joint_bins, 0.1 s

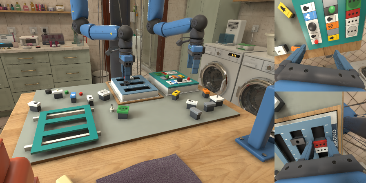R joints -48 -10 103 0 -93 -54, 275 3 70, 1 0 -100, -98 -21 -1, 43. L joints 28 -11 114 0 -103 52, 329 350 124, 0 0 -100, -98 17 0, 94. Torso joints 831. Base. Camera 1164 -69 386, -90 14 -41, 14 99 2

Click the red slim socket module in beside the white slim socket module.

128 128 126 128 130 128 83 128 128 128 128 128 128 255 128 128 128 128
